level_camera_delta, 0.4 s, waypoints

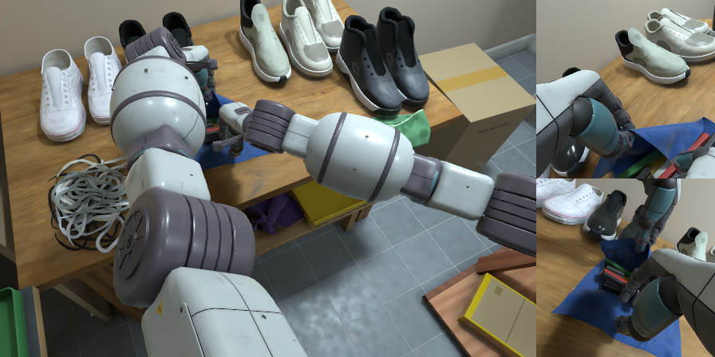R -84 706 576, -17 98 8, -32 -14 94, 24, tips 21 35 153, 30 80 154, 6 80 154. L -142 643 699, 17 98 7, 0 7 -100, 0, tips 21 -46 152, 29 -62 154, 7 -61 152. Base. Camera 1495, 1 83 56, 100 -1 0

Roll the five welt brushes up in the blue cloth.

R499509501500500500499t500500500i500499500m500500500 L500500500500500500500t502489497i500507497m500501500 B500500500
